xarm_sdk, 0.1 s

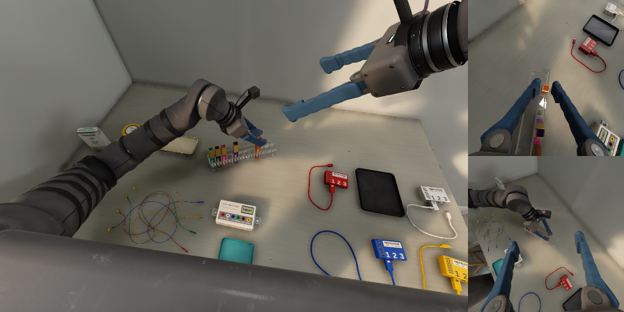R 420 -93 399, 46 50 -73, 85 -50 19, 124. L 518 -20 122, 25 -58 -78, -92 -40 0, 25. Camera 90 9 635, 55 7 -83, 13 -99 0
right.set_servo_cartesian([419.8, -93.1, 399.3, 165.5, -40.9, 69.3])
right.set_gripper_position(850)
left.set_servo_cartesian([518.0, -19.6, 121.7, 179.7, -39.0, -66.4])
left.set_gripper_position(170)

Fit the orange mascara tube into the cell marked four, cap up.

left.set_servo_cartesian([517.9, -19.4, 121.7, 179.7, -39.0, -66.4])
left.set_gripper_position(82)
